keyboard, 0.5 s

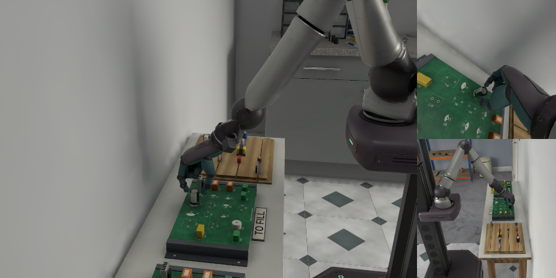R -36 531 925, -5 100 2, -98 -5 17, 16, tips 15 25 124, 16 69 125, 6 44 70, -10 40 62, -22 40 56. Base. Camera 586, 0 39 92, 100 1 0

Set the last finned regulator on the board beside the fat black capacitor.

> d37 r18 w39 q19 z5 thumb 0 -4 0 index -1 4 0 middle 0 0 1 ring 0 0 4 little 0 -1 1
